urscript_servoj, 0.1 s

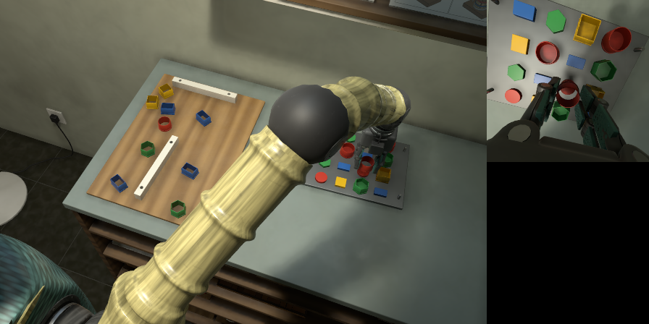R joints 137 25 -15 82 -9 -49 -24, 777 -603 70, 1 0 -100, 3 -100 0, 39. Torso joints 601. Base. Camera -14 -488 1091, 54 17 -82, 31 -95 1
servoj([2.3853, 0.4406, -0.2567, 1.4346, -0.1601, -0.8609, -0.4142])
rq_move(167)
set_torso([0.601])
set_base([0.000, 0.000, 0.0000])

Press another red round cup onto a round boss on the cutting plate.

servoj([2.3706, 0.4437, -0.2550, 1.4379, -0.1571, -0.8437, -0.4081])
rq_move(190)
set_base([0.000, 0.000, 0.0003])
